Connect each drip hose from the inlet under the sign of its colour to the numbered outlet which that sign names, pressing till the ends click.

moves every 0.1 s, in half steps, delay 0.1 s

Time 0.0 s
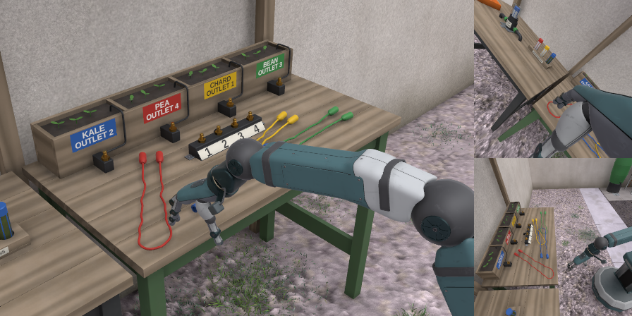C532 R480685486501600501418500557096t515488623i521606624m504606625e578623421

hold
R500498500
R500492500e500492500
R500482500e500482500
R500474500e500472500
R500468500e500464500
R500460500e500458500
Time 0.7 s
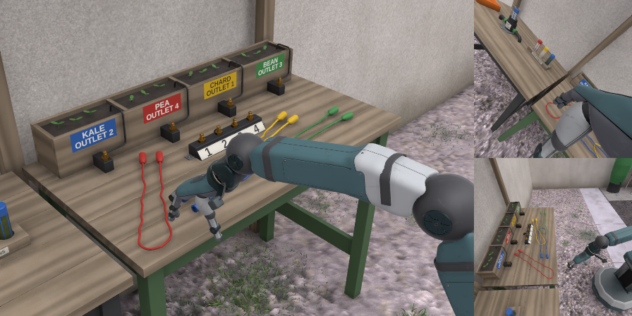C532 R480681486500600501418500557096t515488623i521606624m504606625e578620421

R502452500e500456500
R502444500e502456498
R500450500e500458500
R500458500e500458500
R500458500e500458500
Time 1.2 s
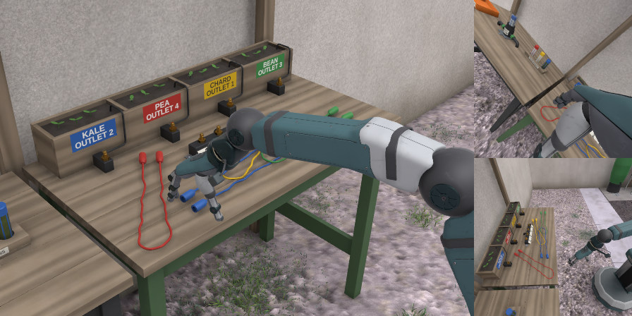C532 R480668486501600501418500557096t515488623i521606624m504606625e578609421

R500458500e500458500
R500458500e500460500
R500460500e500460500
R500462500e500460500
R500458500e500460500
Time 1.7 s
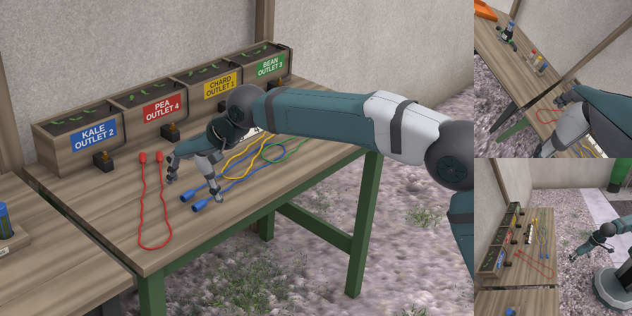C532 R480657486501600501418500557096t515488623i521606624m504606625e578597421

R500458502e500460500
R500460500e500460500
R500462500e500460500
R500462500e500460500
R500460500e500460500
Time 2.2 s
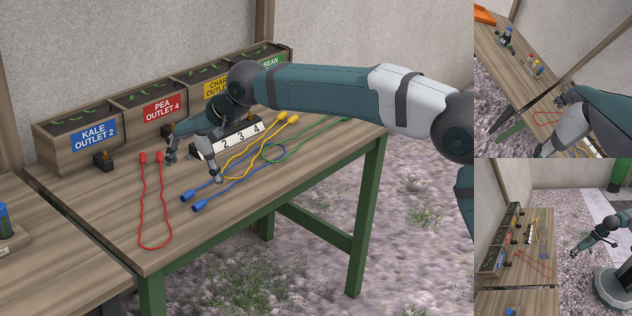C532 R480646486501600501418500557096t515488623i521606624m504606625e578587421

R500460500e500460500
R500462500e500460500
R500460500e500460500
R500458500e500460500
R500458500e500460500
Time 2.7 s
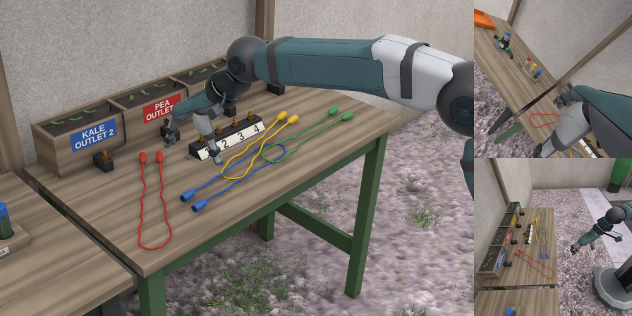C532 R480636486501600501418500557096t515488623i521606624m504606625e578576421

R500460500e500460500
R500462500e500460500
R500462500e500460500
R500460500e500460500
R500460500e500460500
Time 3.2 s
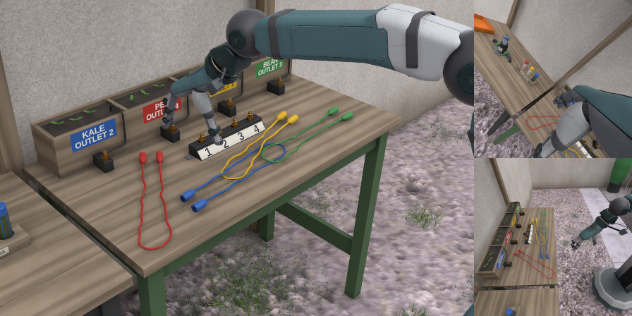C532 R480625486501600501418500557096t515488623i521606624m504606625e578565421

R500460500e500460500
R500464500e500460500
R500470500e500460500
R500480500e500468502
R502488500e500484500
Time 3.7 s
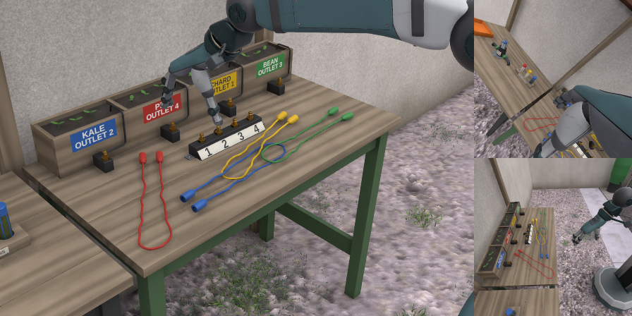C532 R480615486500600501418500557096t515488623i521606624m504606625e578554421

Re500496500
R500498500
hold
hold
R502510480498502502500
R503524458497502505500
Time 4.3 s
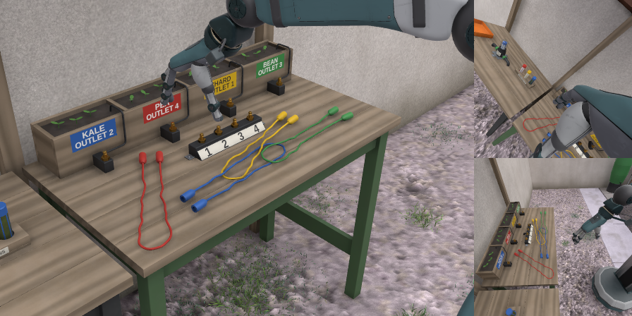C532 R480614486501600501418500557096t515488623i521606624m504606625e578552421

R502536433494502509500t500511503i500493502m500496501
R502546416492504510500t500504501i500496501m500495500
R502552404490504510500t500504501i500496501
R502558398490502510500t500502500i500497500m500496500
R501560394487502512500t500502500i500498500m500500499
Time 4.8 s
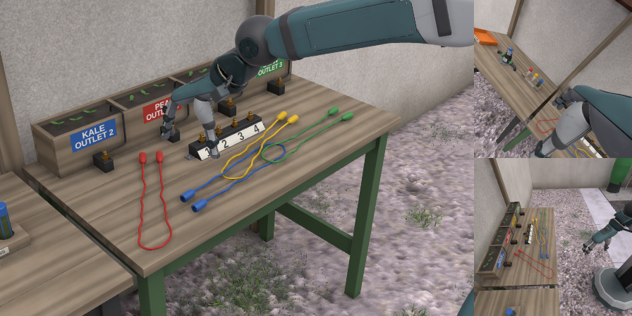C532 R481624468493600494420498559092t515494625i521601626m504602626e583548414

R501560392487502512500t500511502i500493501m500497500
R501558392488500510500t500503500i500497500m500496500
R501560392486500509500t500503500m500498500
R501560394486500509500t500515500i500491501m500494500
R501560392486498509500t500500499i500498499
